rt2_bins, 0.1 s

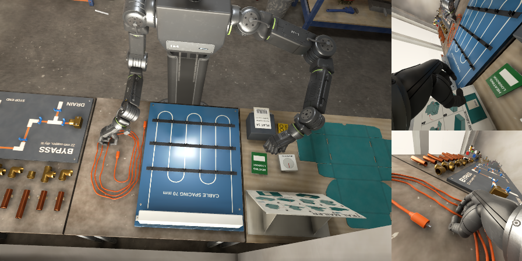R 433 -334 -3, 43 -2 -90, 12 -99 8, 3, tips 16 28 88, 15 52 91, 6 37 62, -8 34 55, -18 33 50. L 495 365 180, 42 4 -91, -9 100 0, 13, tips 14 -22 91, 14 -57 92, 5 -37 62, -8 -34 56, -18 -33 50. Base. Camera 915 -16 1137, -46 6 -89, -3 100 9

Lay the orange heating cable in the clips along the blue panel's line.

0 128 128 128 128 128 128 255 129 130 127 129 126 127 128 128 128 128 128 128 128 128 128 128 128 128 128 128 128 213 128 128 128 128 128 128 128 128 128 128 128 128 128 128 128 128 128 128
